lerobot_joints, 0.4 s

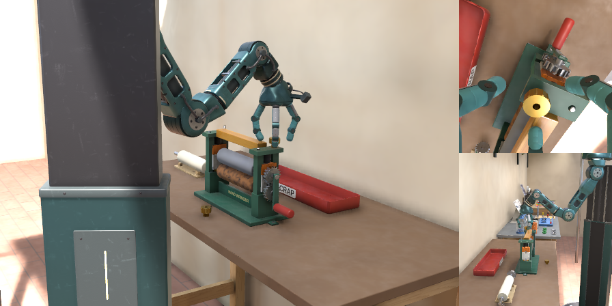R joints 51 26 104 -10 -91 -168, 366 -377 236, 1 -1 -100, -41 91 -1, 75, tips 0 -46 153, 40 23 153, -40 23 153. Torso joints 782. Base. Camera -1206 -201 574, 97 -3 -24, -3 -100 1
{"j1.pos": 50.6, "j2.pos": 25.7, "j3.pos": 104.4, "j4.pos": -9.6, "j5.pos": -90.7, "j6.pos": -168.4, "grip.pos": 51, "thumb_x.pos": 0.0, "thumb_y.pos": -46.2, "thumb_z.pos": 152.9, "index_x.pos": 40.0, "index_y.pos": 23.1, "index_z.pos": 152.9, "middle_x.pos": -39.5, "middle_y.pos": 22.8, "middle_z.pos": 152.6, "t1.pos": 781.8, "forward.pos": 0.0, "left.pos": 0.0, "turn_left.pos": 0.0}

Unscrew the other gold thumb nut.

{"j1.pos": 51.3, "j2.pos": 27.6, "j3.pos": 101.2, "j4.pos": -13.5, "j5.pos": -91.0, "j6.pos": -163.6, "grip.pos": 52, "thumb_x.pos": 0.0, "thumb_y.pos": -46.5, "thumb_z.pos": 152.9, "index_x.pos": 40.6, "index_y.pos": 22.9, "index_z.pos": 153.0, "middle_x.pos": -40.4, "middle_y.pos": 22.8, "middle_z.pos": 152.7, "t1.pos": 781.8, "forward.pos": 0.1, "left.pos": 0.0, "turn_left.pos": 0.0}
